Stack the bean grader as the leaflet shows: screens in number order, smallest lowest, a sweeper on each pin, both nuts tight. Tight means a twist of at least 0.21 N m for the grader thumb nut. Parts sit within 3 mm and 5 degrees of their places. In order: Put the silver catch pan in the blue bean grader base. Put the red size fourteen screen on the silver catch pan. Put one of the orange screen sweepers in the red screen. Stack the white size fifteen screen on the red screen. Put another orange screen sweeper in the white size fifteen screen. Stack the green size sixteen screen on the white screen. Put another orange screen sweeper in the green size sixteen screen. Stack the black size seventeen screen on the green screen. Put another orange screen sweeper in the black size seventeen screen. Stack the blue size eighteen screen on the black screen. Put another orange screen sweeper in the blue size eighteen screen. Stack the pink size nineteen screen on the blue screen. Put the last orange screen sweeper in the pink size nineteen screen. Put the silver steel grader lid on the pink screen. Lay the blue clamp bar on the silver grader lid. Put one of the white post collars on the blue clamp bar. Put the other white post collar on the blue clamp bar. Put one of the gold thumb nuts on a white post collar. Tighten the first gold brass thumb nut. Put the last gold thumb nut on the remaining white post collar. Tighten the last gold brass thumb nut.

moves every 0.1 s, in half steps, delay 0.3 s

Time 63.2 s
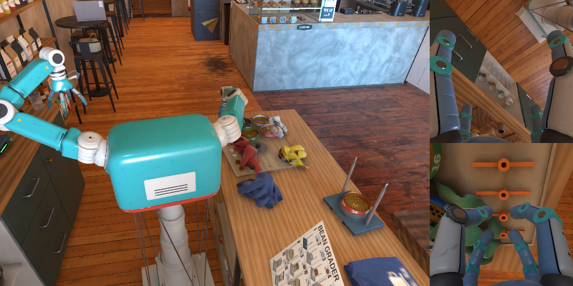C537 R519748646500600500413500549033t500477623i523500623m500523623r477500623e528672577 L337655525500600499596500527126t500573623i573500623m500427623r427500623e309634468

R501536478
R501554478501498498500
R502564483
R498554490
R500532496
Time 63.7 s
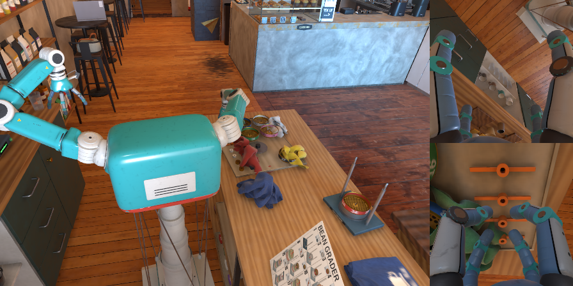C537 R519752643500600500413500549033t500477623i523500623m500523623r477500623e530671577 L337655525501600499596500527126t500573623i573500623m500427623r427500623e309634468

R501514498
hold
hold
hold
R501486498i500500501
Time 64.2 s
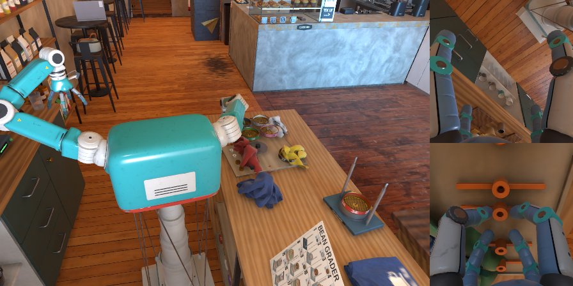C537 R519763641501600500412500548032t500477623i523500623m500523623r477500623e529679576 L337655525501600499596500527126t500573623i573500623m500427623r427500623e309634468

R500468500
R499442506501500503500
R497430510
R495438513
R496460512
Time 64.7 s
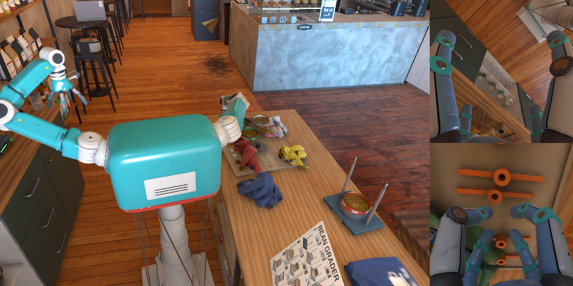C537 R519759642500600500412500548032t500477623i523500624m500523623r477500623e530676576 L337655525500600499596500527126t500573623i573500623m500427623r427500623e309634468

R496480507
hold
hold
hold
R506500489500502500500
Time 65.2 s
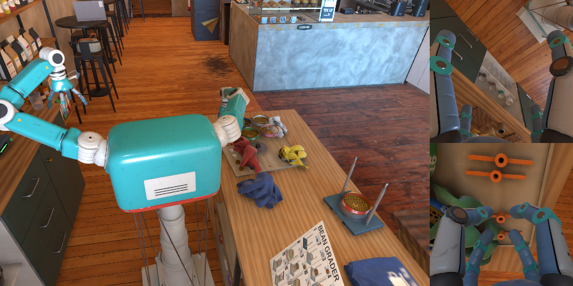C537 R518748645499600500412499548032t500477623i523500624m500523623r477500623e530670577 L337655525500600499596500527126t500573623i573500623m500427623r427500623e309634468

R513504480500504500500
R520508467500508500500
R522510459500510500500
R516508465500508500500
R510504476
R505500487498502499500
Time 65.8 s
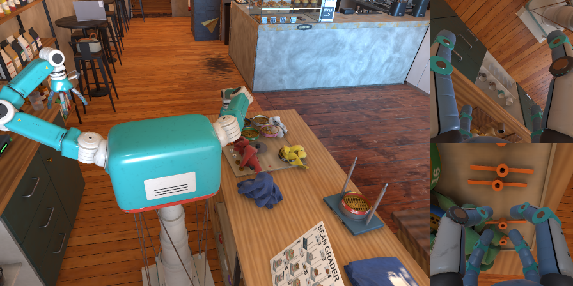C537 R520750641500600500414500551032t500477623i523500624m500523623r477500623e535667576 L337655525501600499596500527126t500573623i573500623m500427623r427500623e309634468

hold
hold
R501502498500506500500
R501508498500512500500
R502514496500520500500
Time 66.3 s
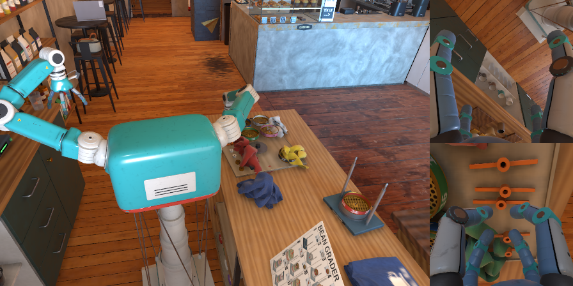C537 R523751635500600500416500555032t500477623i523500624m500523623r477500623e541664574 L337655525501600499596500527126t500573623i573500623m500427623r427500623e309634468

R501518494502526501500
R501520494502528501500
R503520495500524500500
R502526496500514500500
R501532498
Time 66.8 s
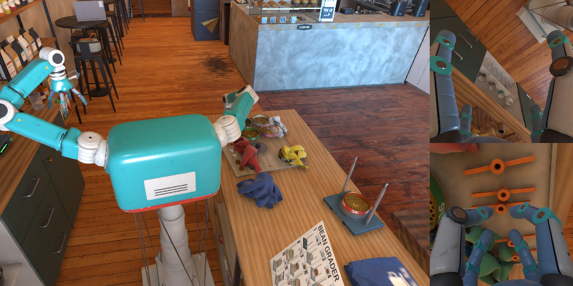C537 R523755635500600500425500566032t500477623i523500624m500523623r477500623e541665574 L337655525500600499596500527126t500573623i573500623m500427623r427500623e309634468

R498528499
R499518497500500500500
R499508497
hold
hold
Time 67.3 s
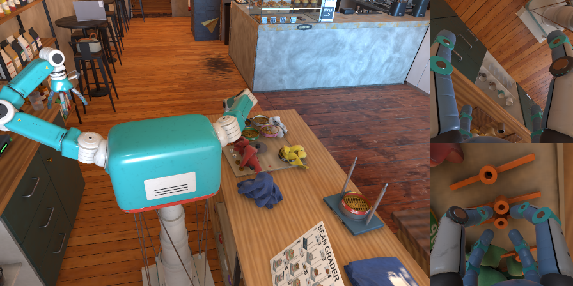C537 R523763634500600500433500574032t500477623i523500624m500523623r477500623e539671574 L337655525500600499596500527126t500573623i573500623m500427623r427500623e309634468

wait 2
Rt500508500i494500499m500492500r508500500
Rt500510500m500490500r510500500
Rt500504500i494500500m500495500r505500500
Rt500504501i501500500m500495500r505500500
Rt500511495i483500492m500483491r518500491
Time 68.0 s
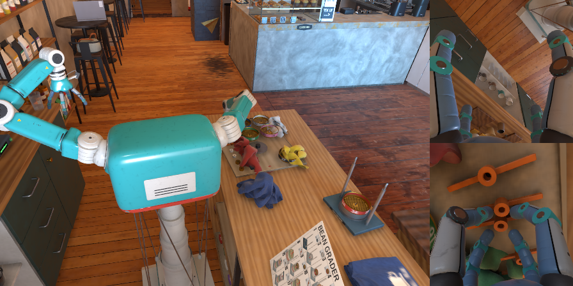C537 R523763634500600500433500575029t500479623i522500623m500522623r478500623e538671574 L337655525501600499596500527126t500573623i573500623m500427623r427500623e309634468

Rt500523485i468500477m500468476r532500476
Rt500499500i497500501m500501501r499500501
Rt500507497i494500497m500491496r509500496
Rt500515492i483500490m500480488r519500488
Rt500521487i475500482m500472480r527500480
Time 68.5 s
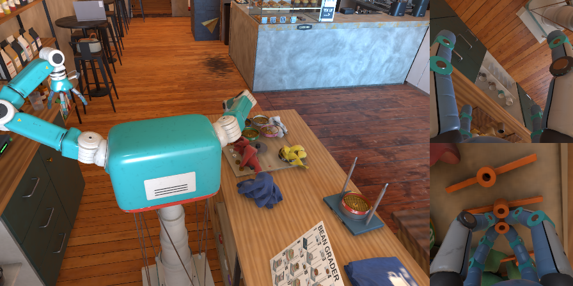C537 R523764634500600500433500574010t500488622i514500621m500512622r489500622e538672574 L337655525501600499596500527126t500573623i573500623m500427623r427500623e309634468

R501486498t500518489i478500485m500476483r524500483
R501466498t500516490i480500487m500478486r521500486
R488448505t500514491i482500489m500480488r519500488
R464434517500498500500t500514492i483500490m500482489r518500489
R436440527500494500500t500513493r517500490
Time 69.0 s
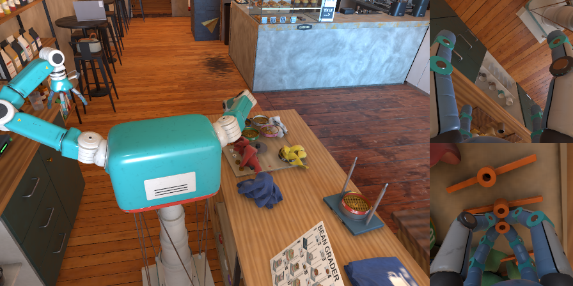C537 R523763634500600500433500574010t500488623i514500622m500511622r490500622e539671574 L337655525500600499596500527126t500573623i573500623m500427623r427500623e309634468

R416458535500492500500
R407472530498492499500
R404470519500494500500i484500491m500483490r516500491
R417470508500496500500
R443474497500496500500t500512493i485500491m500484490r515500491
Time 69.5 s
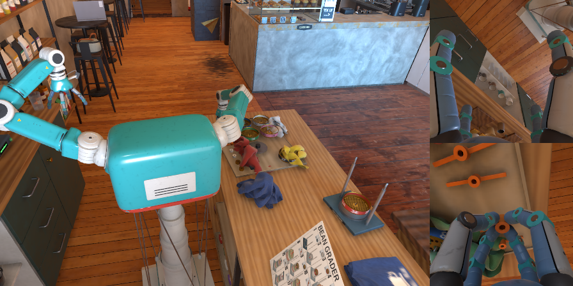C537 R511750640500600500431500572010t500488623i514500622m500512622r490500622e531666577 L337655525500600499596500527126t500573623i573500623m500427623r427500623e309634468

R467484494i486500492m500484491
hold
Rr514500492
R501496498
hold
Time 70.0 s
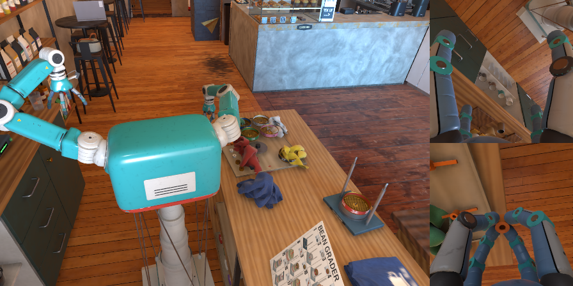C537 R492744642500600499428500569010t500488623i514500622m500512622r489500622e516666579 L337655525500600499596500527126t500573623i573500623m500427623r427500623e309634468

B497500500
B488500499
B475500497
B463500496
B453500495
B445500493
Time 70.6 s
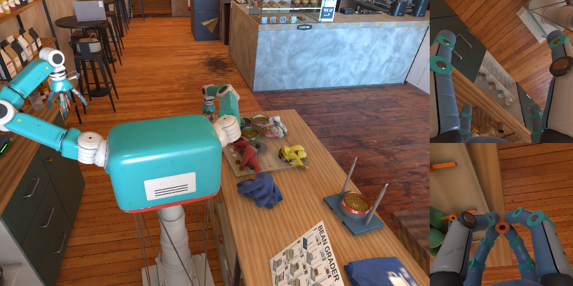C537 R492744641500600499428501569010t500488623i514500622m500512622r489500622e517666576 L338655524501600499596500527126t500573623i573500623m500427623r427500623e309634465

B441500492
B439500492
B441500491
B446500492
B455499493
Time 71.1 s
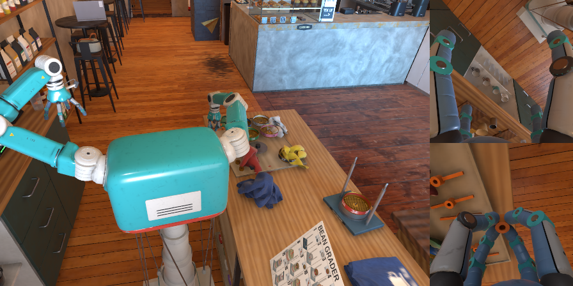C537 R502744614500600499429500570010t500488623i514500622m500512622r489500622e526666550 L346655499500600499597500526126t500573623i573500623m500427623r427500623e316634442

B466499494
B478499493
B490499494
hold
hold
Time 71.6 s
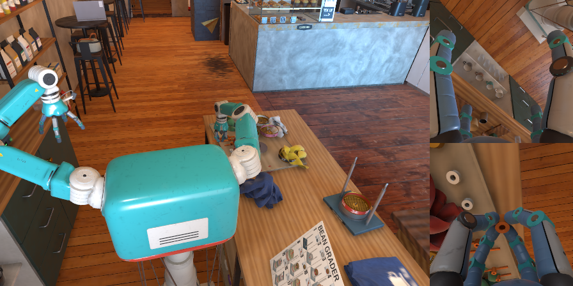C537 R511743587500600500430500571010t500488623i514500622m500512622r489500622e534666523 L353654474500600500597500524126t500573623i573500623m500427623r427500623e323634419

hold
hold
hold
hold
hold
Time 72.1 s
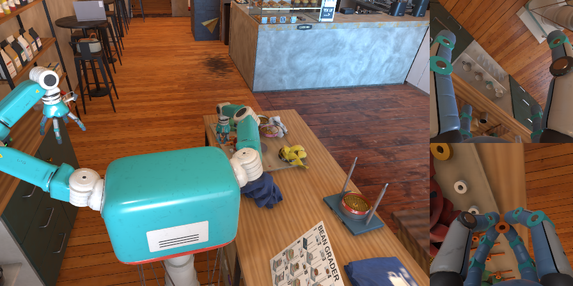C537 R513744584500600499431500572010t500488623i514500622m500512622r489500622e536666519 L354655474500600499597500523126t500573623i573500623m500427623r427500623e323634418

hold
hold
R510486485500496500500 B500500500
R520472470500492500500
R535454451500488500500
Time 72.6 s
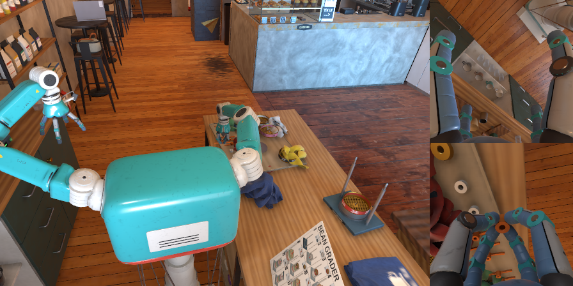C537 R513744584500600499431500572010t500488623i514500622m500512622r489500622e535666520 L354655474500600499597500523126t500573623i573500623m500427623r427500623e323634418

R543444432500486500500
R547436423500484500500
R549436424500482500500
R549438424500482500500
R549438424498482499500
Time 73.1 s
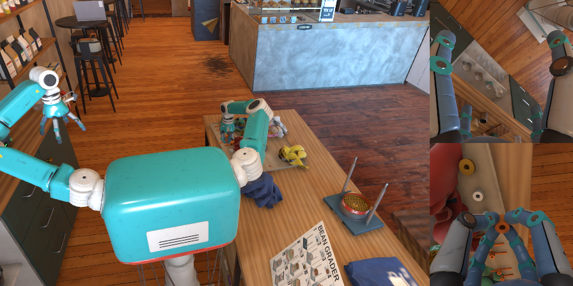C537 R520735575500600500425500566010t500488623i514500622m500512622r489500622e551653516 L354655474500600499597500523126t500573623i573500623m500427623r427500623e323634418

R547436423498482499500
R546436425498482499500
R548438426498482499500
R553438426500482500500
R561442433500482500500
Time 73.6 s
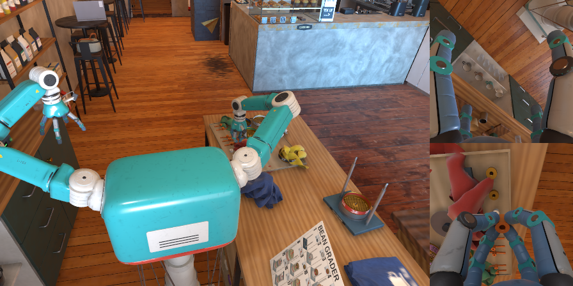C537 R533718554500600500415500552010t500488623i514500622m500512622r489500622e573637500 L354655474501600499597500523126t500573623i573500623m500427623r427500623e323634418

R569448439498484499500
R581456450498482499500
R591466460498478499500
R597472466498480499500
R600474469500482500500
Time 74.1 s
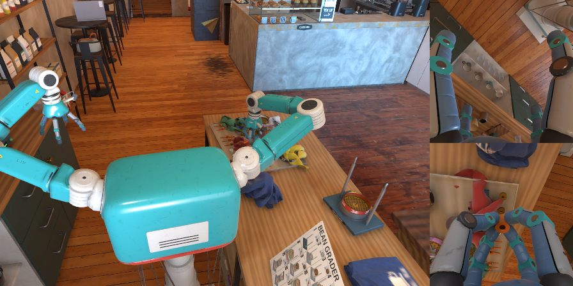C537 R548702535500600501407500537010t500488623i514500622m500512622r489500622e592636478 L354655474501600499597500523126t500573623i573500623m500427623r427500623e323634418

R601474472500482500500
R601476472498482499500t500511494i485499491m501484490
R598476473498482499500e516530452
R598476473500482500500e514530457
R600476474500482500500e510526464
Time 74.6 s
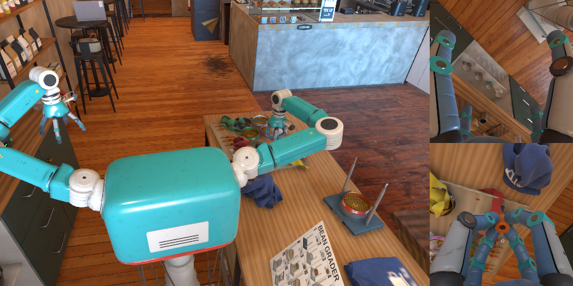C537 R575695525500600501402499519010t500488623i514500622m500512622r489500622e602644458 L354655474500600499597500523126t500573623i573500623m500427623r427500623e323634418

R601476472501482498500t500512493i484499491m501483490r515499491
R601474472501482498500
R599474471498482499500
R598476473498482499500
R600478474501482498500
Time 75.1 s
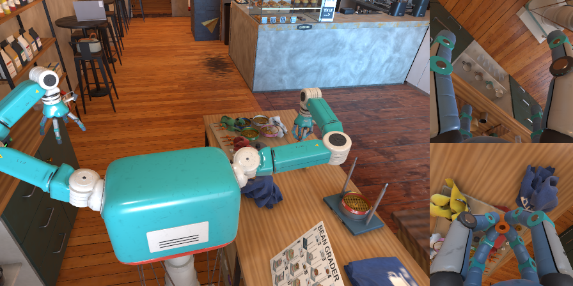C537 R603689517499600501400499502010t500488623i514500621m500512622r489500622e606651447 L354655474500600499597500523126t500573623i573500623m500427623r427500623e323634418

R600476474501482498500i483499490m501482489
R599476471500480500500
R596476472500476500500
R592482467499474497500
R583494451499478497500
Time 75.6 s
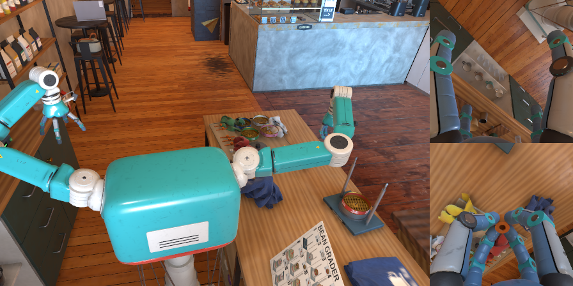C537 R630682509500600500401500486010t500488623i514500621m500512622r489500622e606650445 L354655474500600499597500523126t500573623i573500623m500427623r427500623e323634418

R574508433501482498500
R557524417501484498500
R539536410501486498500
R531542408500484500500
R525548414500484500500e501514435
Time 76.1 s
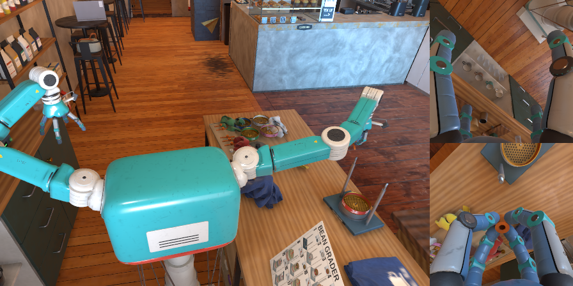C537 R654680497500600500406500466010t500488623i514500621m500512622r489500622e605647449 L354655474500600499597500523126t500573623i573500623m500427623r427500623e323634418

R521566439500488500500
R518586466500492500500t500513493i483499490m501482489r516499491
R515598490i483499490m501482489r516499491
R512602499i483499490m501482489r515499491e503538499
R510602503m501483490r515499491e504540509
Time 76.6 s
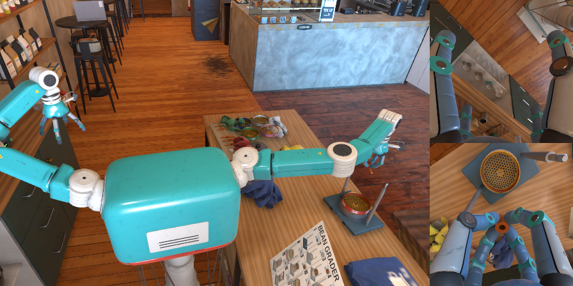C537 R663694474500600500412500453010t500488623i514500621m500512622r489500622e605652432 L354655474500600499597500523126t500573623i573500623m500427623r427500623e323635418

R511602506e502540517
R512600504t500512493i484499491m501483490r515499491e502550522 Le500500500
R510592503501500498500e499556522
R508572502i484499491m501483490r515499491e496554520
R506546501e493546517
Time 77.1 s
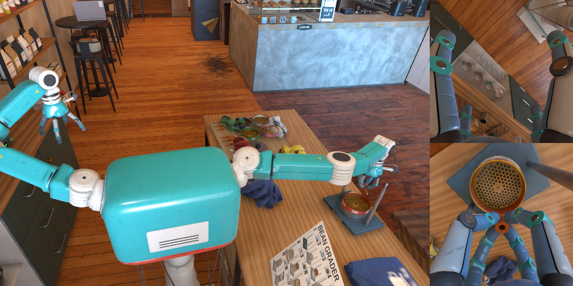C537 R666723473500600500412500452010t500488623i514500621m500512622r489500622e606662433 L354655474500600499597500523126t500573623i573500623m500427623r427500623e323634418

R503522499e495528509
hold
Ri484499490m501483490r515499491
Ri484499490m501483490r515499491
R500500500i484499490m501483490r515499491
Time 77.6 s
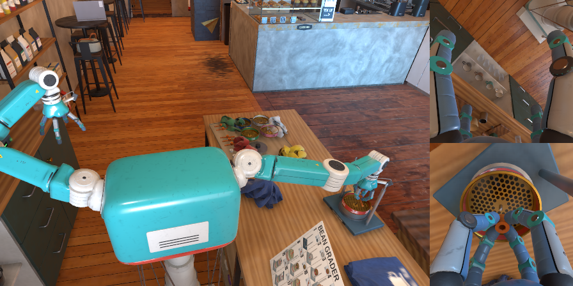C537 R668740474500600500412500452010t500488623i514500621m500512622r489500622e606674438 L354655474500600499597500523126t500573623i573500623m500427623r427500623e323634418

R498514504t500513493i483499491m501483490r515499491
R498528504i483499490m501482489r516499490
R498532504i483499490m501482489r516499490
R497530501i483499490m501482490r516499491
R499522497i483499490m501483490r515499491
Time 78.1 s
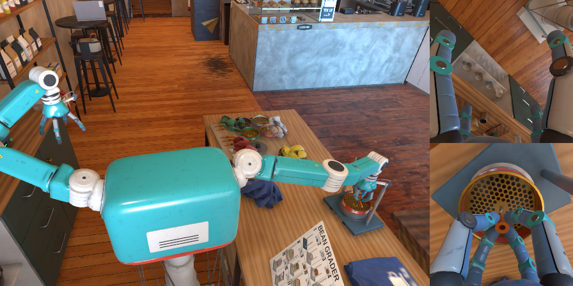C537 R668743474500600500412500452010t500488623i514500621m500512622r489500622e606675439 L354655474500600499597500523126t500573623i573500623m500427623r427500623e323634418

R501514498i483499490m501483490r515499491
R500512500i483499491m501483490r515499491
R501512498i484499491m501483490r515499491
R501512498i484499491m501483490r515499491
R501508498500502500500t500512493i484499491m501483490r515499491
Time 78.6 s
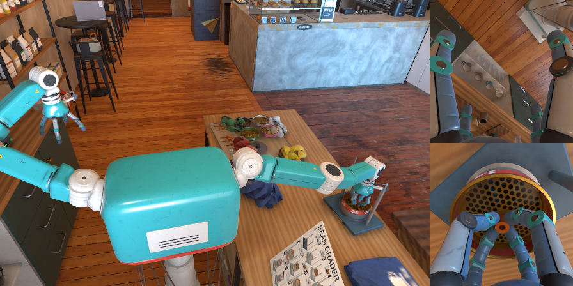C537 R667749474500600500412500452010t500488623i514500621m500512622r489500622e604681442 L354655474500600499597500523126t500573623i573500623m500427623r427500623e323634418

R501504498i484499491m502483490r515499491
Ri484499491m502483490r515499491
Ri484499491m502483490r515499491
Ri483499490m502482489r516499491
Rt500510495i487499493m501486492r512499493
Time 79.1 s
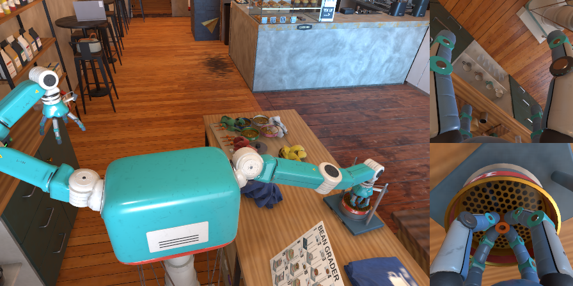C537 R667752474500600500412500452010t500488623i514500621m500512622r489500622e603683444 L354655474500600499597500523126t500573623i573500623m500427623r427500623e323634418

Rt500503499i495500498m500495498r504500498
Rt500499500i501500500m500501500r499500500
R502498501t500498500i502500500m500502500r498500500
R502494501t500497500i504500500m500503500r497500500
R500476500t500496500i504500500m500504500r496500500
R500454500t500488500i513500501m500514500r485500500
R499426497t500480500i521500501m500520500r478500500
R498404499t500475500i527500501m500526501r473500501e510464472
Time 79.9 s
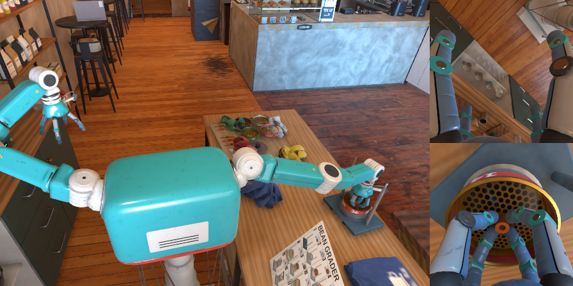C537 R667752474500600500412500452016t500485623i516500622m500515623r487500622e603683444 L354655474500600499597500523126t500573623i573500623m500427623r427500623e323634418

R500394500t500473500i529500501m500528501r472500501e507460479
R501390498t500473500i530500500m500529500r471500500e508454489
R499390497t500473500i529500500m500528500r471500500e509450496
R498392499499498502500m500523499r477500499e504450502
R498394499e502444508 Le500502500
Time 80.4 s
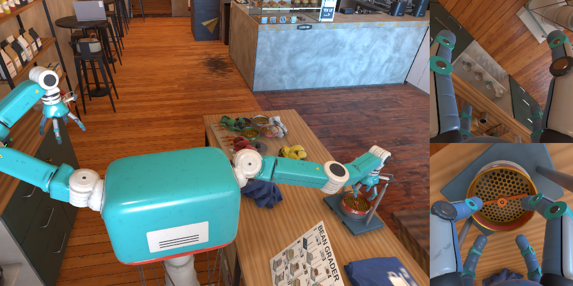C537 R668731474500600500412500452071t500457624i544500624m500541624r459500624e606675437 L354655474500600499597500523126t500573623i573500623m500427623r427500623e323634418

R494396503t500494499e502442510
R472412524t500497500m500501500e500448500
R447434544t500498500e494460486
R431454558e496464486
R423468564e495468493
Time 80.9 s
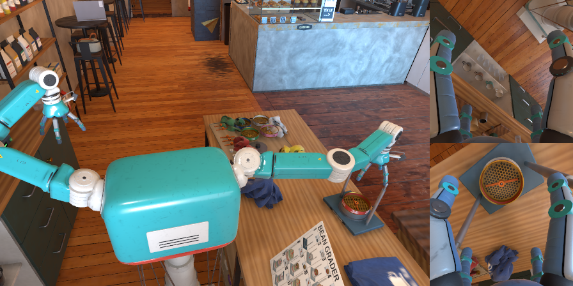C537 R667701475500600500412500452126t500429623i573500623m500573623r427500623e607660437 L354655474500600499597500523126t500573623i573500623m500427623r427500623e323634418

R420472566e496476503
R420472566500500500500e498480512
R422470565e498478521
R422470565e498484529
R421470564e499490536
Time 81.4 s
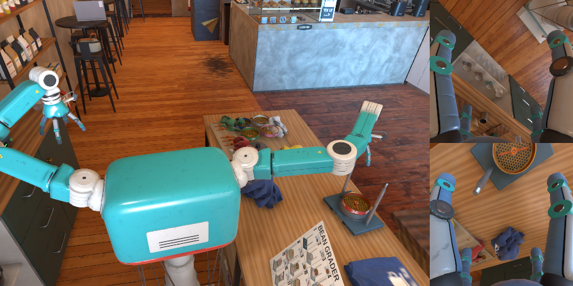C537 R648689491500600500412500452126t500427623i573500624m500573623r427500623e605650435 L354655474500600499597500523126t500573623i573500623m500427623r427500623e323635418

R421470564
R416472560
R409474552
R406476541500498500500
R402478532
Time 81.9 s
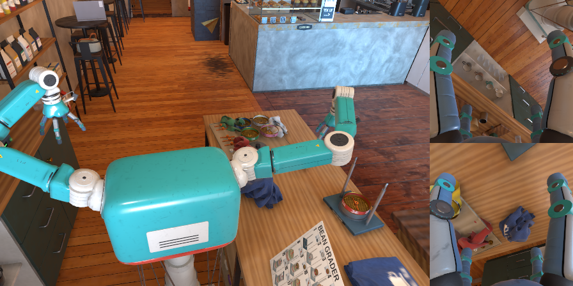C537 R627681509500600500412500452126t500427623i573500624m500573623r427500623e605646443 L354655474500600499597500523126t500573623i573500623m500427623r427500623e323634418

R399480524
R397482520
R397482520
R398482521
R397482520
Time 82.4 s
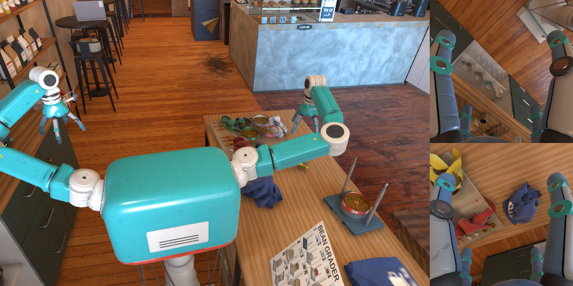C537 R600675521500600500413500451126t500427623i573500624m500573623r427500623e603643452 L354655474500600499597500523126t500573623i573500623m500427623r427500623e323634418

R397482520
R397482520
R397482520e468474556
R398482518500498500500
R398480518
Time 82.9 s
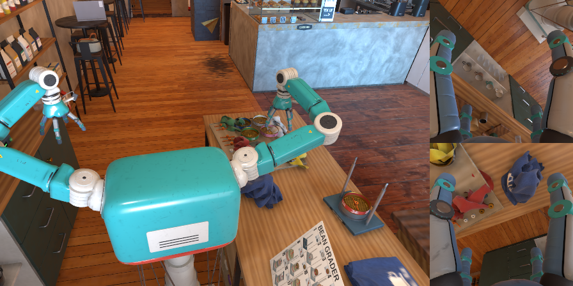C537 R571671527500600500413500451126t500427623i573500624m500573623r427500623e599639464 L354655474500600499597500523126t500573623i573500623m500427623r427500623e323634418

R399484519
R406484520
R426488515
R451490508
R477492501
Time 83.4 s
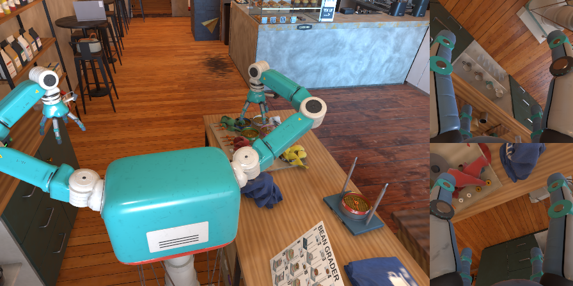C537 R543667533500600500413500450126t500427623i573500624m500573623r427500623e588633481 L354655474500600499597500523126t500573623i573500623m500427623r427500623e323634418

hold
hold
hold
hold
B504500501
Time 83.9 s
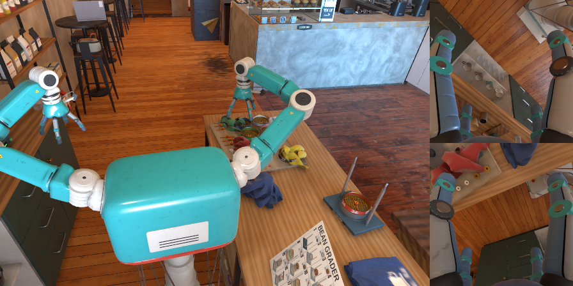C537 R531665535500600500413500450126t500427623i573500624m500573623r427500623e582630488 L354655474500600499597500523126t500573623i573500623m500427623r427500623e323634418

B511500503
B519500505
B527500508
B534500511
B541501513
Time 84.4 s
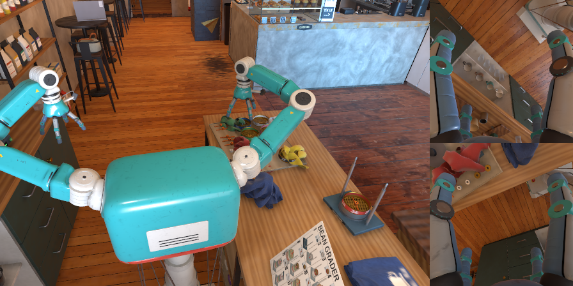C537 R530665537500600500413500450126t500427623i573500624m500573623r427500623e581630490 L354654475500600500597500523126t500573623i573500623m500427623r427500623e323634420

B548501513
B554502512
B559502513
R498500504 B563502512
B566503512
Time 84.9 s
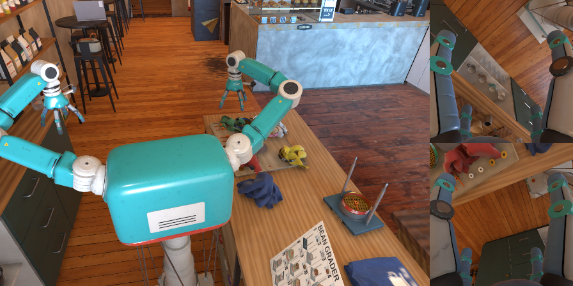C537 R521665559500600500415500447126t500427623i573500624m500573623r427500623e574630514 L347654491500600500596500527126t500573623i573500623m500427623r427500623e318634435

B568503511
B570503508
B570503509
B569504509
B568504506
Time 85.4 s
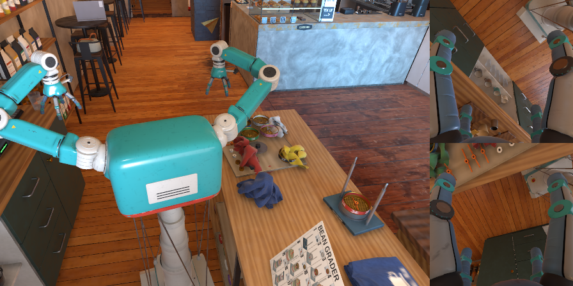C537 R503665597500600500419500442126t500427623i573500624m500573623r427500623e558630555 L333655518500600499594500533126t500573623i573500623m500427623r427500623e308634459

B564504501
B561503499
B557503498
B552503499
B546503497
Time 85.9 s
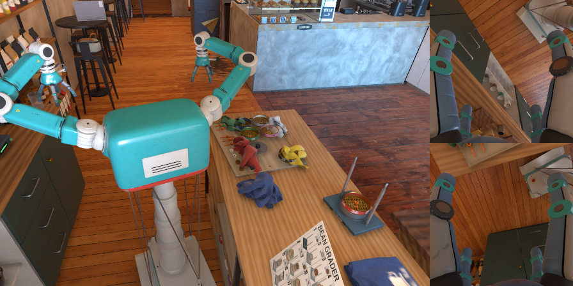C537 R480665637500600500423500436126t500427623i573500624m500573623r427500623e539630598 L317655545501600499592500540126t500573623i573500623m500427623r427500623e297634484

B539504495
B533504493
B526504489
B517504486
B509504486
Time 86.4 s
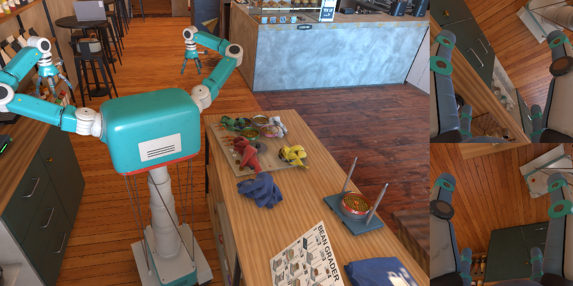C537 R463665663500600500426500432126t500427623i573500624m500573623r427500623e524630627 L305655564501600499590500544126t500573623i573500623m500427623r427500623e287634502

hold
hold
hold
hold
hold
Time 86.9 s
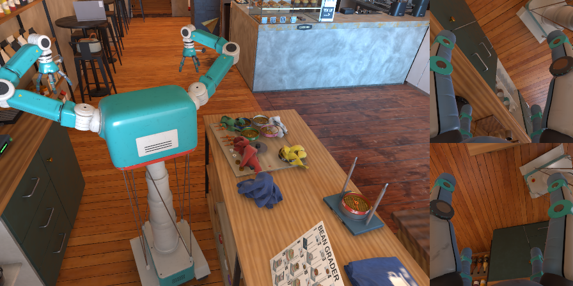C537 R462665670500600500425500433126t500427623i573500624m500573623r427500623e521630633 L302655573501600499590500543126t500573623i573500623m500427623r427500623e283634511

hold
hold
hold
hold
R504500502 B500500500
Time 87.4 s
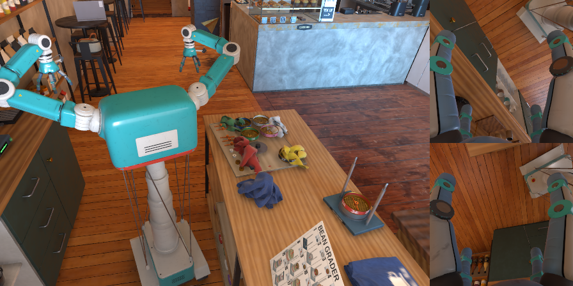C537 R462665669500600500425500434126t500427623i573500624m500573623r427500623e521630633 L302655573501600499590500543126t500573623i573500623m500427623r427500623e283634512

R516506508
R536514517500498500500
R558526531500496500500
R577536543500496500500
R586540548500496500500
